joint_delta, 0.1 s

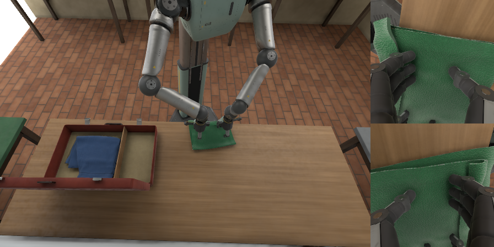R joints 51 37 -93 88 -62 -26 -23, 406 -194 24, -6 2 -100, -92 38 6, 56, tips 0 -37 145, 23 35 147, 0 36 147, -23 36 147. L joints 57 -4 -100 52 -66 -19 -46, 459 -39 24, -5 2 -100, 98 -18 -6, 55, tips 0 37 145, 23 -36 147, 0 -36 147, -23 -35 146. Torso joints 936. Base. Camera 899 -513 1100, -47 21 -86, 40 92 1

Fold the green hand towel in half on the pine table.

R499499500496501505496505t500497501i500503500m500503500r500503500 L498494498488498505496505t500503500i500498500m500497499r500497500 B500500500
